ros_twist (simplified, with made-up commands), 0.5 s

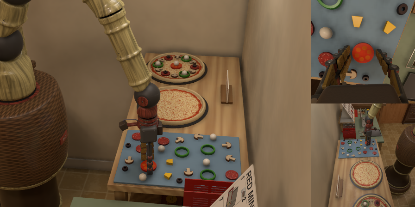R 544 -65 32, 0 0 -100, 34 -94 0, 65. Base. Camera 827 -1168 1042, -19 81 -56, 97 22 0

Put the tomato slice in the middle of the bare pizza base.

twist: {linear: {x: 0.000, y: 0.000, z: 0.001}, angular: {x: 0.00, y: 0.00, z: 0.00}}
gripper: {position: 0.054}
cmd_vel: {linear: {x: 0.000, y: 0.000}, angular: {z: 0.000}}
